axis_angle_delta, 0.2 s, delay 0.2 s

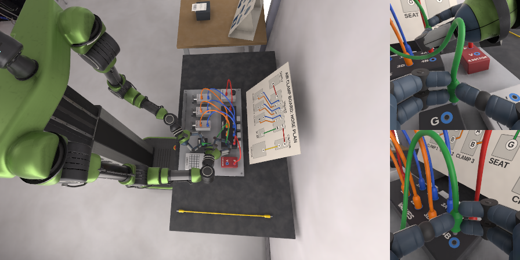R 595 12 942, 68 68 -29, 73 -67 13, 4, tips 0 -9 127, 12 12 131, -12 12 132. L 460 -5 919, 94 -26 -24, -30 -94 -15, 4, tips 0 9 127, 12 -12 131, -12 -13 132. Base. Camera 553 -303 2014, -12 33 -94, 99 6 -11

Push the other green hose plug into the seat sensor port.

right position: 0.1 -0.2 -1.0; rotation: 0.10 -0.99 0.13 2.1; gripper: 0.0; thumb: 0.0 0.7 -0.4; index: 0.0 -0.7 -0.4; middle: 0.0 -0.9 -0.6
left position: -0.1 1.0 -0.2; rotation: -0.72 0.18 0.67 1.4; gripper: 0.0; thumb: 0.0 -0.7 -0.4; index: 0.0 0.7 -0.4; middle: 0.0 0.9 -0.6
base: 0.0 0.0 0.0
